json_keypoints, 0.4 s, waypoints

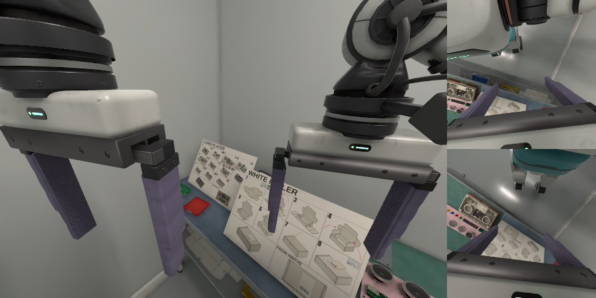R 366 -63 1180, 0 0 -100, 0 100 0, 128. L 245 180 1222, 0 0 -100, 0 100 0, 128. Base. Camera 156 28 1390, 88 28 -38, 30 -95 0
{"right": {"points": [365.2, -63.3, 1299.9, 365.7, -137.0, 1179.7, 365.9, 11.0, 1180.1]}, "left": {"points": [244.4, 180.3, 1341.5, 244.8, 254.0, 1221.4, 245.0, 106.0, 1221.7]}, "base": [0.0, 0.0, 0.000]}

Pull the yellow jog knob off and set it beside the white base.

{"right": {"points": [367.6, -63.3, 1299.3, 367.5, -136.9, 1179.1, 367.8, 11.1, 1179.5]}, "left": {"points": [246.7, 180.4, 1341.0, 246.6, 254.1, 1220.9, 246.8, 106.1, 1221.2]}, "base": [96.5, 0.1, 0.003]}
